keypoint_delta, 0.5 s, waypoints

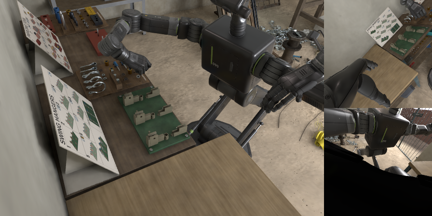R -90 751 1006, 4 92 38, 100 0 -10, 15, tips 17 26 107, 17 68 108, 6 43 75, -10 40 66, -21 39 60. L 382 549 583, 0 100 0, 98 0 22, 96, tips 15 12 123, 21 -106 124, 4 -106 125, -13 -107 122, -28 -104 102. Base. Camera 861, 2 71 71, 100 -2 0

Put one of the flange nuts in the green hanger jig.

R513577531458482516455482542t500500500i500500500m500500500r500500500l500500500 L500501500 B500500500
